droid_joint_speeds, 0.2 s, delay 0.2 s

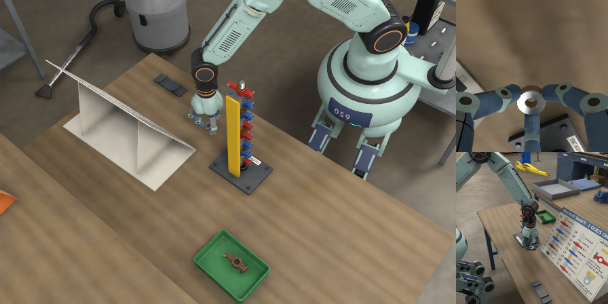R joints 44 36 103 13 34 -166, 331 -352 57, 0 -1 -100, -38 92 -1, 27, tips 0 -22 146, 18 10 146, -18 11 146. Torso joints 205. Base. Camera 1076 217 1171, -49 -33 -80, -53 85 -2

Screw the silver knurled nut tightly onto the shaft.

[0.00, 0.00, 0.01, 0.00, 0.00, 0.00, 0.92, 0.000, 0.000, 0.000, 0.000, 0.000, 0.000, 0.000, 0.000, 0.000, 0.000, 0.000, 0.000, 0.00]
